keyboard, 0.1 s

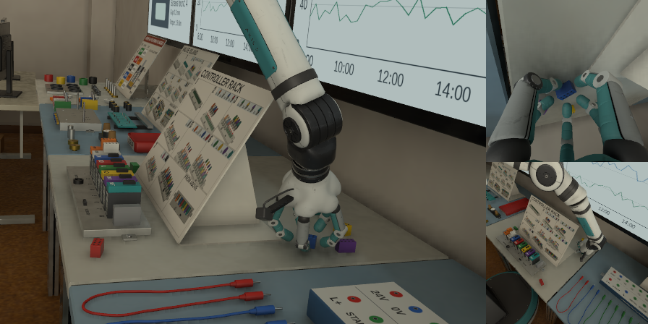R 148 354 968, 13 87 47, 22 -49 84, 35, tips 0 -27 146, 32 -10 146, 14 21 146, -14 20 146, -31 -9 146. Base. Camera 1160, 2 24 97, 100 -9 0

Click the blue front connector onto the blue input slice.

> z4 index -2 1 0 little 2 1 0
